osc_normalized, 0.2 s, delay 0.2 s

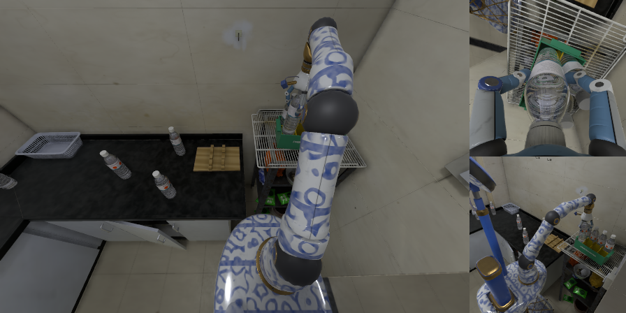R 584 -112 462, 0 -3 -100, 97 -23 1, 55, tips 0 -38 146, 28 23 146, -27 17 147. Base. Head 0 52. Camera 16 151 850, 62 0 -78, 0 -100 0

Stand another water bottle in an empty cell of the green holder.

[-0.002, -0.001, -0.046, 0.000, 0.000, 0.000, 0.44, 0.000, 0.000, 0.000, 0.000, 0.000, 0.000, 0.000, 0.000, 0.000, 0.000, 0.000, 0.000, 0.000, 0.000]
